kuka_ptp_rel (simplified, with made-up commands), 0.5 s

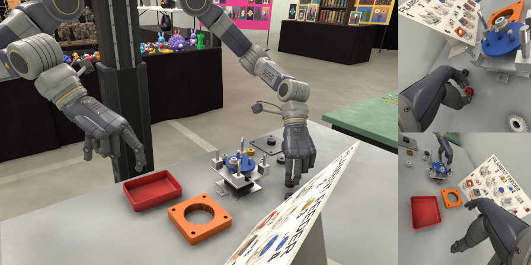R joints 77 57 -86 110 69 -68 -16, 439 -219 168, 0 0 -100, 73 68 0, 96, tips 15 -12 123, 24 106 124, 6 107 125, -10 40 66, -21 39 60. L joints 58 47 -87 76 63 -44 -30, 553 211 28, 9 0 -100, -76 64 -7, 22, tips 15 -28 124, 24 -66 125, 6 -65 126, -10 -40 64, -22 -40 57. Torso joints 641. Base. Camera 955 -346 472, -75 49 -44, 55 84 0

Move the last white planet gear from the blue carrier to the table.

R: PTP_REL {A1 0.08, A2 -0.15, A3 -0.19, A4 -0.09, A5 -0.14, A6 0.14, A7 -0.12}
L: PTP_REL {A1 -2.00, A2 3.76, A3 3.76, A4 13.63, A5 -15.67, A6 -13.74, A7 33.61}
L: GRIP(31.8)
L: SET_thumb({thumb_x 0.0, thumb_y 4.5, thumb_z 1.0})
L: SET_index({index_x 0.0, index_y -3.9, index_z 0.0})
L: SET_middle({middle_x 0.0, middle_y -5.1, middle_z 0.0})
L: SET_ring({ring_x 0.0, ring_y -0.1, ring_z 1.0})
L: SET_little({little_x 0.7, little_y 1.1, little_z 2.0})
SET_torso({t1 1.3})
